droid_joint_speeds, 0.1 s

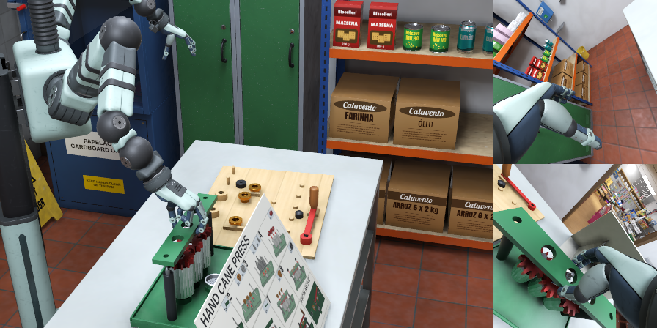R joints 153 32 -89 107 -52 -2 -24, 238 -636 176, 1 2 -100, 79 -61 0, 41, tips 11 12 105, 20 66 105, 4 66 105, -9 36 47. L joints 151 54 44 118 60 0 -31, 490 274 247, 0 0 -100, -100 0 0, 81, tips 13 10 103, 18 -89 104, 3 -89 105, -11 -90 102. Torso joints 786. Base. Camera -88 -1901 1013, 31 83 -47, 93 -36 -3

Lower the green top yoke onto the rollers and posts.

[-0.01, 0.01, 0.02, 0.01, 0.01, 0.02, 0.00, 0.67, 0.000, 0.000, 0.000, 0.000, 0.000, 0.000, 0.000, 0.000, 0.000, 0.000, 0.000, 0.000, 0.00, 0.00, 0.00, 0.00, 0.00, 0.00, 0.00, 0.00, 0.000, 0.000, 0.000, 0.000, 0.000, 0.000, 0.000, 0.000, 0.000, 0.000, 0.000, 0.000, 0.000, 0.000, 0.000, 0.00]
